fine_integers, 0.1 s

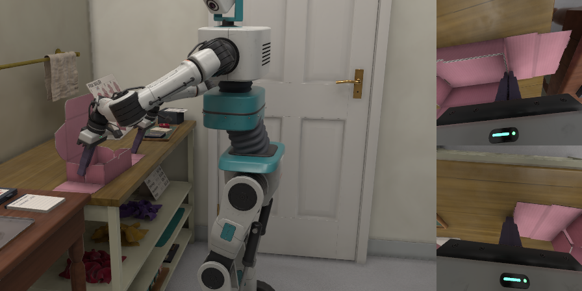R 520 -166 16, 42 -1 -91, -1 100 -2, 0. L 536 227 45, 38 1 -92, -2 100 0, 2. Base. Camera -332 1634 577, 25 -93 -26, -97 -26 1
51951,-16590,1597,-187,27086,-181,0,53627,22694,4479,-264,27514,89,181,0,0,0

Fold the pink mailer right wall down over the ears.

51868,-15610,1845,-233,27074,192,11,53639,22655,4437,-250,27516,29,0,7,23,9
